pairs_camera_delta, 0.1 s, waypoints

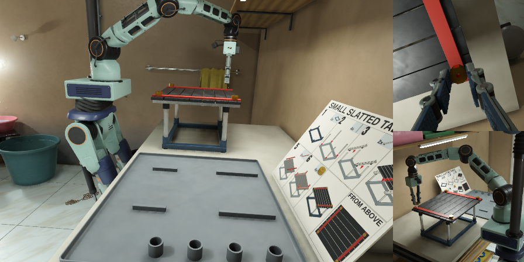R 160 -271 1261, -5 96 28, 13 -27 95, 26. Base. Camera 362, 5 -96 -28

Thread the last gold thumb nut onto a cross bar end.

position x=+7 y=+10 z=+0 rotation rx=+0.2 ry=+0.4 rz=+0.1 grip=-10 | base forward=+0 left=+0 turn_left=+0.0
